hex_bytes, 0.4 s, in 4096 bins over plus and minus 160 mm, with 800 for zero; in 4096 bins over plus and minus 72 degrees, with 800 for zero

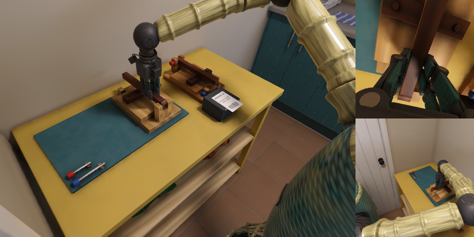R -83 548 689, 1 100 3, 71 -3 71, 26. Base. Camera 670, 3 71 70, 100 -4 0

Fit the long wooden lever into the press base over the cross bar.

7FA80C8938207FC808FF1800800800
